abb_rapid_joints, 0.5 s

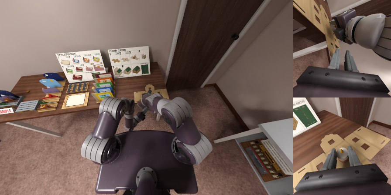R joints -34 56 63 36 76 -50 151, 568 -44 38, 79 -37 -50, -42 -91 0, 37. L joints -16 72 63 64 -27 -107 -129, 407 -10 45, 75 -66 0, -34 -38 86, 20. Torso joints 755. Base. Head 0 57. Camera 13 0 837, 54 0 -84, 0 -100 0
T_ROB_R: MoveAbsJ [-34.4,55.9,62.8,36.1,75.9,-50.4,151.3], vmax, fine, tool0;
T_ROB_R: g_MoveTo 36.7;
T_ROB_L: MoveAbsJ [-15.9,71.7,62.7,64.3,-27.0,-107.1,-128.8], vmax, fine, tool0;
T_ROB_L: g_MoveTo 19.5;
Set_torso [754.6];
Set_base [0.0,0.0,0.0];
Set_head [-0.1,57.3];

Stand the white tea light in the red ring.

T_ROB_R: MoveAbsJ [-33.8,60.4,60.9,33.5,75.2,-50.1,151.5], vmax, fine, tool0;
T_ROB_R: g_MoveTo 34.0;
T_ROB_L: MoveAbsJ [-16.1,71.6,62.7,64.3,-26.7,-107.1,-128.6], vmax, fine, tool0;
Set_head [-0.2,57.3];
